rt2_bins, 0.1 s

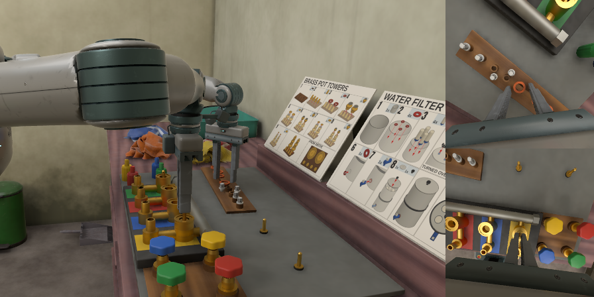R 515 -235 934, 0 0 -100, 0 -100 0, 7. L 720 116 872, 0 0 -100, -70 72 0, 49. Base. Camera 344 -1045 1277, 29 92 -25, 96 -29 4

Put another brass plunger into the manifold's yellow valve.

0 128 128 127 128 128 128 255 128 128 127 128 128 128 158 128 128 128
